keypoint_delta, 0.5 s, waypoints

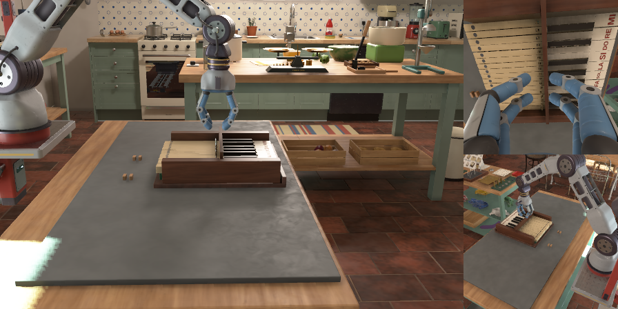R -37 320 1270, -2 100 0, 100 2 0, 28, tips 19 -22 147, 18 21 146, -18 21 147, -18 -21 146. Base. Camera 1286, 0 31 95, 100 -1 0

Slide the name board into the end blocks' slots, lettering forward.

R428444497483499500517500500t500492500i500508500m500508500r500491500 B500500500
